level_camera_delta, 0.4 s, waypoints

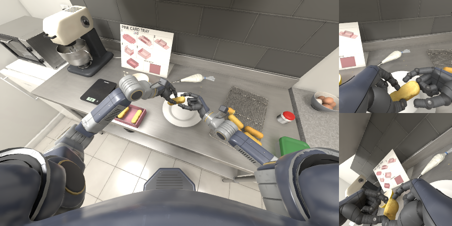R 62 451 351, -97 9 24, 25 4 97, 27, tips 21 16 124, 21 76 125, 5 40 63, -10 38 59, -21 38 54. L 22 451 361, 54 83 -11, -23 1 -97, 9, tips 21 -28 125, 21 -64 126, 6 -40 64, -10 -38 59, -21 -38 54. Base. Head 0 58. Camera 640, 0 85 53, 100 0 0

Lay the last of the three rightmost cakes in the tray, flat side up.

R561495485502491475499t501500501i500500500m500500500r500500500l501500500 L464489504506518504499t500499500i500501500m500500500r500500500l500500500 B500500500
